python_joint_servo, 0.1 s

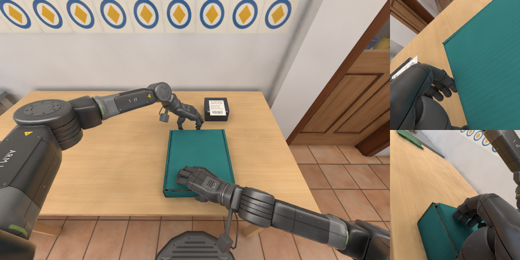R joints 23 41 -64 140 12 -46 29, 282 21 69, 23 40 -89, 50 73 46, 70, tips 15 5 124, 21 89 125, 3 90 125, -13 90 121, -27 89 109. L joints 85 21 -98 66 -65 50 126, 560 24 60, 5 1 -100, -9 100 0, 55, tips 15 -12 124, 21 -82 126, 4 -82 125, -13 -82 122, -27 -84 110. Torso joints 286. Base. Head 0 46. Camera 95 0 574, 66 0 -75, 0 -100 0
right.servo_j([0.403, 0.723, -1.109, 2.437, 0.211, -0.807, 0.514])
right.gripper.move(0.070)
right.move_thumb(0.015, 0.005, 0.124)
right.move_index(0.021, 0.089, 0.125)
right.move_middle(0.003, 0.090, 0.125)
right.move_ring(-0.013, 0.090, 0.121)
right.move_little(-0.027, 0.089, 0.109)
left.servo_j([1.487, 0.373, -1.706, 1.150, -1.128, 0.865, 2.207])
left.gripper.move(0.055)
left.move_thumb(0.015, -0.012, 0.124)
left.move_index(0.021, -0.082, 0.126)
left.move_middle(0.004, -0.082, 0.125)
left.move_ring(-0.013, -0.082, 0.122)
left.move_little(-0.027, -0.084, 0.110)
torso.move(0.286)
base.move(0.000, 0.000, 0.000)
head.move(0.000, 0.798)

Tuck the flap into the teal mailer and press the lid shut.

right.servo_j([0.404, 0.722, -1.111, 2.435, 0.211, -0.811, 0.513])
right.gripper.move(0.068)
right.move_thumb(0.014, 0.005, 0.124)
right.move_middle(0.004, 0.087, 0.125)
left.move_thumb(0.016, -0.012, 0.124)
left.move_middle(0.004, -0.081, 0.125)
left.move_ring(-0.013, -0.083, 0.122)
